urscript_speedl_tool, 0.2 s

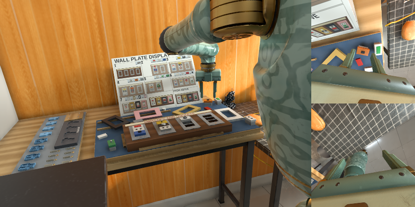R 693 294 825, 0 100 0, 99 0 -12, 110. L 221 337 976, 0 100 -1, 98 0 -22, 47. Base. Camera 408, -3 34 94, 100 8 0

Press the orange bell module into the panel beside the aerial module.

speedl(in_tool([0.000, 0.000, 0.000, 0.00, 0.00, 0.00]), a=5) # right
rq_move(0) # right
speedl(in_tool([0.000, -0.002, 0.009, 0.00, 0.00, 0.00]), a=5) # left
rq_move(147) # left
set_base([0.000, 0.000, 0.00])
